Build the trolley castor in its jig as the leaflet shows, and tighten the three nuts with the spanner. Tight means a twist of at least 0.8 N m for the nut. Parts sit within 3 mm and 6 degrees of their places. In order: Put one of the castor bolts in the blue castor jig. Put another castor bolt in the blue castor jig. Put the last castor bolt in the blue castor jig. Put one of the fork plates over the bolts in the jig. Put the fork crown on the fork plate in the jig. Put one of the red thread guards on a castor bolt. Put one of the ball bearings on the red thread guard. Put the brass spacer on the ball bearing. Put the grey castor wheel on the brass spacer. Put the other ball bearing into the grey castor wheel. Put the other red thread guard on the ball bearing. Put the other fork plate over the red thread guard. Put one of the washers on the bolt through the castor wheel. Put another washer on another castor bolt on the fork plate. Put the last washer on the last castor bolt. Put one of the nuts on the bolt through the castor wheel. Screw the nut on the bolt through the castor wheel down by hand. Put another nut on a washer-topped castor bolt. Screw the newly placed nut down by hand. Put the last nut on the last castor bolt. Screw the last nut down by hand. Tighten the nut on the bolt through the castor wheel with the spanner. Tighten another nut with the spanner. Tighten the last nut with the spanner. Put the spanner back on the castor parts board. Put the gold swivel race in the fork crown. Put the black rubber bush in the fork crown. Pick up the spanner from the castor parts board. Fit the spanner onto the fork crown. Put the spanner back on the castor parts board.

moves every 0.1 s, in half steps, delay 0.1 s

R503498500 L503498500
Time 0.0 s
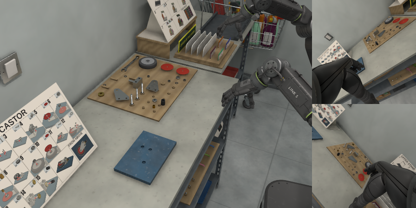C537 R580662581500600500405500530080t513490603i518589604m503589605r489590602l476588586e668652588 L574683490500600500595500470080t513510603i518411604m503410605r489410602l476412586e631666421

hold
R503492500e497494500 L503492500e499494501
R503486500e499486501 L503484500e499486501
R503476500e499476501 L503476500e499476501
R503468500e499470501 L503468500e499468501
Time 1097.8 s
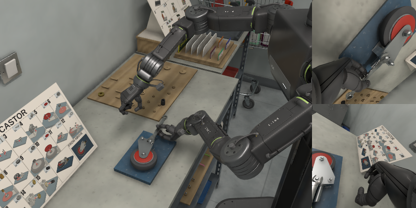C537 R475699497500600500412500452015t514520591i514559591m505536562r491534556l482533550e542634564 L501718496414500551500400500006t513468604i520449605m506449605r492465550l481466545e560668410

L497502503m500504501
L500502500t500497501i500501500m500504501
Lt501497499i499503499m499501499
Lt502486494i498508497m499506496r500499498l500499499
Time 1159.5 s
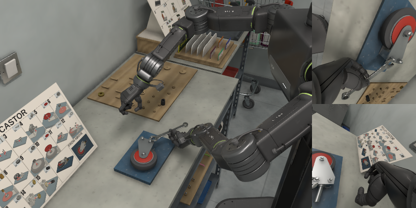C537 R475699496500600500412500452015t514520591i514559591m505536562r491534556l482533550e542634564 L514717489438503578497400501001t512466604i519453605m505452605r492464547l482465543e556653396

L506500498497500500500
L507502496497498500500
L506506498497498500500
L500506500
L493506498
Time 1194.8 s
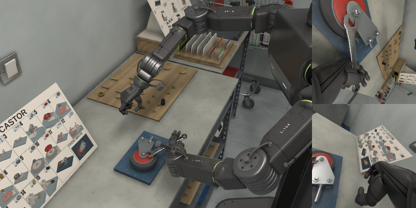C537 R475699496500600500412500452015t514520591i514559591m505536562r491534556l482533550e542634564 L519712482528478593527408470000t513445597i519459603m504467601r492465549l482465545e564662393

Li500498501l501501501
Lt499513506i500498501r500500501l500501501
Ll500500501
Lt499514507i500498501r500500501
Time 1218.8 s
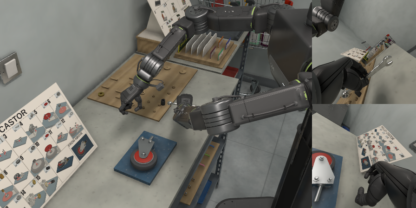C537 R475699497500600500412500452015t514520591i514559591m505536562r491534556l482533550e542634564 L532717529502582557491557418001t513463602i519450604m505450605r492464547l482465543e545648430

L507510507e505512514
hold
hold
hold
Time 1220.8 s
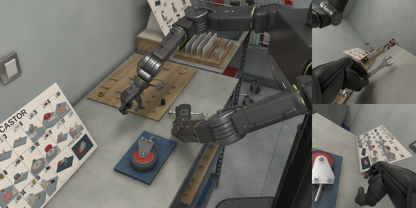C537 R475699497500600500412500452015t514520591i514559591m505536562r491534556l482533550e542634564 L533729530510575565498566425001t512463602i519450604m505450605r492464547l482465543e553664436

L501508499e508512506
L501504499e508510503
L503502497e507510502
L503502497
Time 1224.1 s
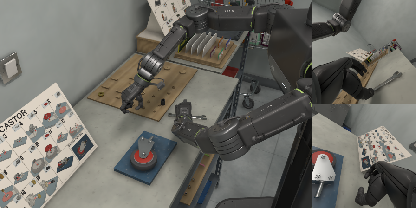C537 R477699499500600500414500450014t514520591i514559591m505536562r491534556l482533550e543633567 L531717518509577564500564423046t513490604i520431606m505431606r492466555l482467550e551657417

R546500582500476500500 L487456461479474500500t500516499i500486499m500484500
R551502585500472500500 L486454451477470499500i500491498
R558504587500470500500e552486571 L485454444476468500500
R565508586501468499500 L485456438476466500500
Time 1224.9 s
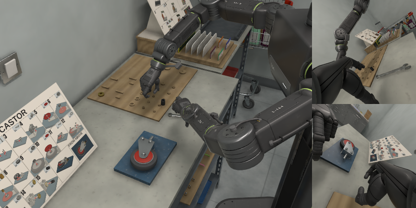C537 R496701528499600500435500424014t514521591i514558591m505536562r491534556l482533550e562631593 L525703500490591541531542414080t513510603i520414605m505410606r492466555l482467550e552643396

R583534539499464499500 L482476441482476497500
R583538528501464499500 L485480449486482499500
R583542515501464499500 L492488467490488501500
R582544505501466499500 L497494484
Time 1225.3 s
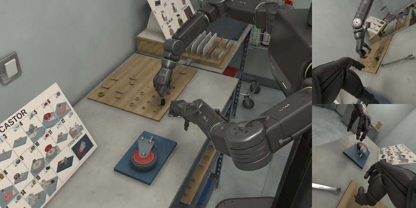C537 R510707537499600500454499411014t514521591i514558591m505536562r491534556l482533550e572633600 L521699489486595528544532416080t513510603i520414605m505410606r492466555l482467550e554636389

R580546494499468499500
R576548486499470499500e511512504
R571546480500472500500
R565542477501474499500
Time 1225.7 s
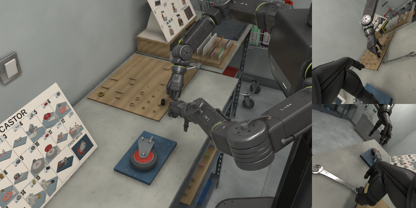C537 R524715537499600500472500404014t514521591i514558591m505536562r491534556l482533550e577635603 L520698487485595526546530417080t513510603i520414605m505410606r492466555l482467550e555635389

R557538477501478499500
R544530477500482500500
R528520486
R515508492
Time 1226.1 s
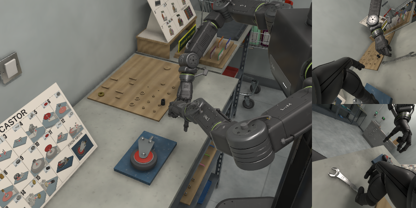C537 R533722533499600500486500401014t514521591i514558591m505536562r491534556l482533550e577638602 L520698487485595526546530417080t513510603i520414605m505410606r492466555l482467550e555635389

hold
hold
hold
R501510499
R501520499
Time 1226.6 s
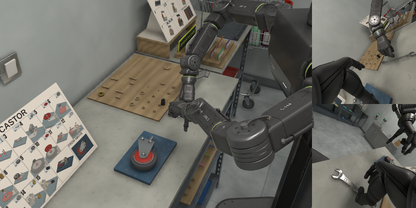C537 R535723532499600500488500401014t514521591i514558591m505536562r491534556l482533550e577638602 L520698487485595526546530417080t513510603i520414605m505410606r492466555l482467550e555635389

R500528500
R500528500
R501526501500498500500
R501524501
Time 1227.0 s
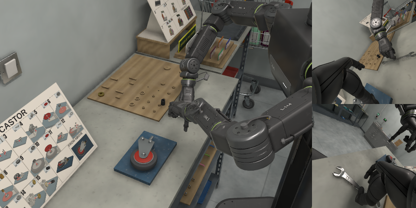C537 R535728532500600500488500401014t514521591i514558591m505536562r491534556l482533550e575641601 L520698487485595526546530417080t513510603i520414605m505410606r492466555l482467550e555635389

R501524499
R500526497
R500522497
R501518499
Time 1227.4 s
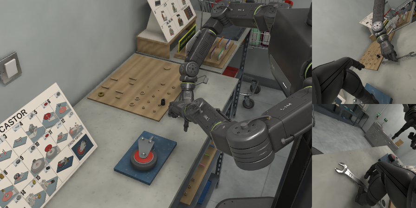C537 R535732533500600500489500401014t514521591i514558591m505536562r491534556l482533550e575643599 L520698487485595526546530417080t513510603i520414605m505410606r492466555l482467550e555635389

hold
hold
hold
hold
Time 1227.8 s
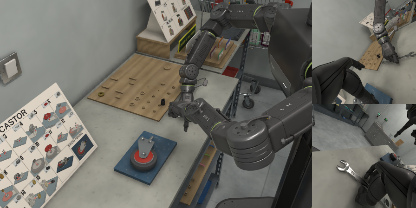C537 R535735533500600500489500401014t514521591i514558591m505536562r491534556l482533550e574645598 L520698487485595526546530417080t513510603i520414605m505410606r492466555l482467550e555635389

R501500499
hold
hold
R501500499
hold
R501502499
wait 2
Rt500502500i500498501
Rt500504500i500496501
Rt500504500
Rt500504500i500495501
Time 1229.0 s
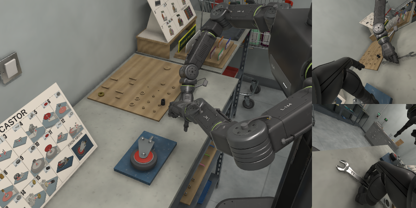C537 R534735532500600500489500401011t514522591i514556591m505536562r491534556l482533550e574645598 L520698487485595526546530417080t513510603i520414605m505410606r492466555l482467550e555635389

Ri500495500
Rt500502500i500495500
Rt500502500i500495501
Rt500498500i500500501
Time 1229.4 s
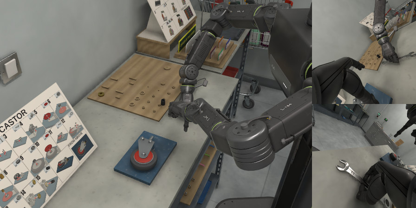C537 R534735532500600500489500401004t514526590i515550591m505536562r491534556l482533550e574645598 L520698487485595526546530417080t513510603i520414605m505410606r492466555l482467550e555635389

Rt500501499i500498499r500500499
Rt501505497i501496497m500500498r500500498l501500498
Rt501507497i501494497m500500497r500500497
Rl501500498
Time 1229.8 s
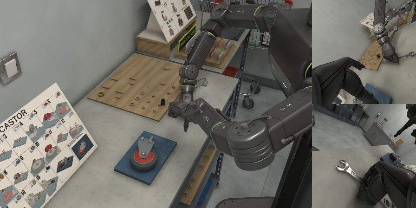C537 R534735532500600500489500401003t515527589i515549590m505536561r491534554l482533549e574645598 L520698487485595526546530417080t513510603i520414605m505410606r492466555l482467550e555635389

Rt501506498i501494498m500500497r500500498l501500498
Rr500500498
Rm500500497r500500498l500500498
Rt501505498i501495498r500500498l500500498
R503500500
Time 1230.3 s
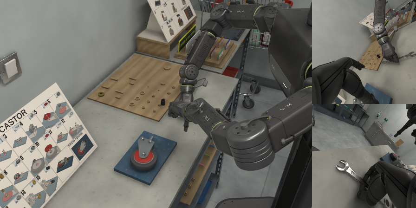C537 R534735532500600500489500401002t515527589i515548591m505536556r491533551l482533546e574645598 L520698487485595526546530417080t513510603i520414605m505410606r492466555l482467550e555635389

R503496500m500501498r500501498l500501499
R501494501
R501490501t500503500i500496499
R501484499
R503480497t500503499m500500502r500501501
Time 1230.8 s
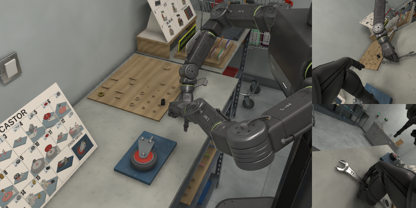C537 R534735533500600500489500401003t515527590i515548591m505537554r492534549l482534544e574645599 L520698487485595526546530417080t513510603i520414605m505410606r492466555l482467550e555635389

R503480497t500505498i501496498l500500501e498486504
R503480497e497486503
R501482499
R501486499t501506498i501495498
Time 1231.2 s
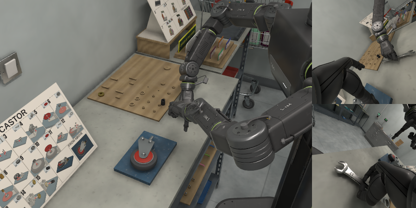C537 R535731533500600500489500401003t514527591i516548591m505537556r492535550l482534545e574643599 L520698487485595526546530417080t513510603i520414605m505410606r492466555l482467550e555635389

hold
Rt501508496i501494497m500500499r500500499l500501499
hold
Rt501510495i501493497m500500498r500501498l500501498
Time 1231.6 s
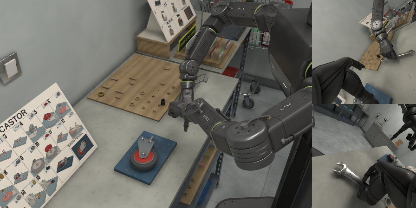C537 R535730533500600500489500401002t514527591i516547591m505537556r492535550l482534545e575642600 L520698487485595526546530417080t513510603i520414605m505410606r492466555l482467550e555635389

R503498500500502500500
R500488503500506500500
R498478507500514500500
R493466514500520500500m500501499r500500499
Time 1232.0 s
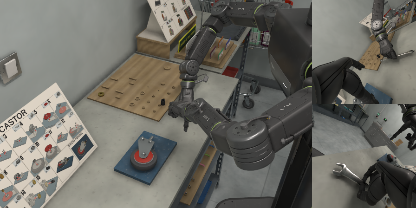C537 R534729533500600500487500401002t514527592i516546591m505537554r492536548l481535543e575641600 L520698487485595526546530417080t513510603i520414605m505410606r492466555l482467550e555635389

R489462521500526500500
R485460532500530500500
R482458540500532500500
R477460552500536500500
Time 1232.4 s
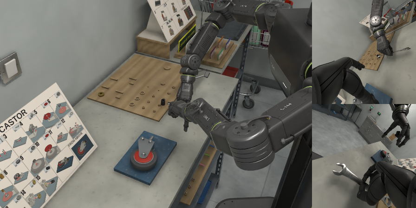C537 R532724537500600500473500404002t514527592i516546591m505538553r492536547l481535543e579637603 L520698487485595526546530417080t513510603i520414605m505410606r492466555l482467550e555635389

R471462561500538500500
R466466573500540500500
R462470581500540500500
R457476591500540500500
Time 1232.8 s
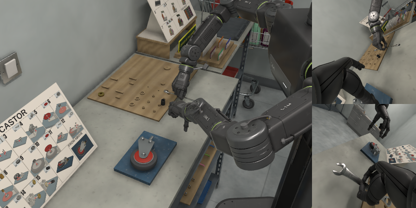C537 R527717547500600500452500412002t514527592i516546591m505538553r492536547l481535543e586633607 L520698487485595526546530417080t513510603i520414605m505410606r492466555l482467550e555635389

R456482598501540499500
R454490602503538500500t502510494i500495498
R454498602501536501500
R455500601501534501500
